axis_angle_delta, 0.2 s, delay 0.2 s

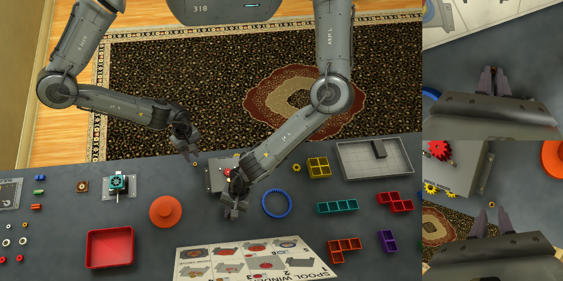R 274 -130 854, 28 16 -94, 50 -87 0, 25. L 496 -11 818, 31 -17 -93, -49 -87 0, 13. Base. Camera 768 -125 1942, -45 6 -89, 10 99 1

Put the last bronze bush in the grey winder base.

right position: 0.0 0.0 0.0
left position: 0.0 0.0 -0.1; gripper: 0.6
base: 0.0 0.0 0.0
